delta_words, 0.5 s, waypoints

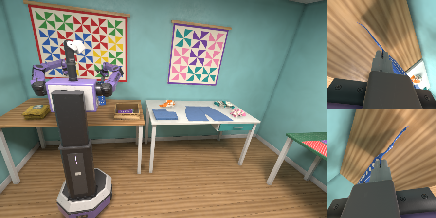R -704 507 1913, -34 91 24, 75 42 -51, 2. L -1033 505 1849, 23 91 35, 51 -42 75, 2. Base. Camera 881, 4 39 92, 100 -9 0

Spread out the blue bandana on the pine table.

R right 6 down 28 near 29 tipnear 1 close 1 L right 5 down 28 near 29 tipnear 1 open 4 B500500500
